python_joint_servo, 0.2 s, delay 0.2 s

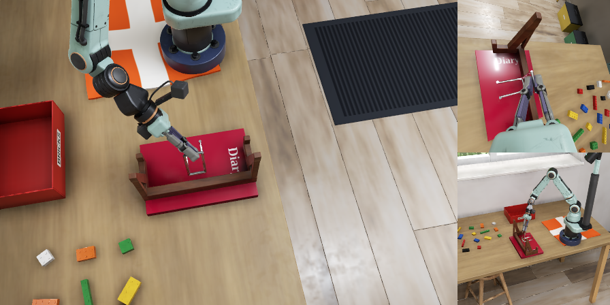R joints 37 34 0 123 -48 15 58, 363 -48 152, 45 55 -70, 84 1 55, 5. Camera 679 -30 858, -39 7 -92, 18 98 0
arm.servo_j([0.648, 0.594, -0.008, 2.149, -0.835, 0.253, 1.011])
arm.gripper.move(0.005)

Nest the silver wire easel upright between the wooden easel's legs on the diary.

arm.servo_j([0.644, 0.646, -0.013, 2.150, -0.823, 0.219, 0.966])
arm.gripper.move(0.000)
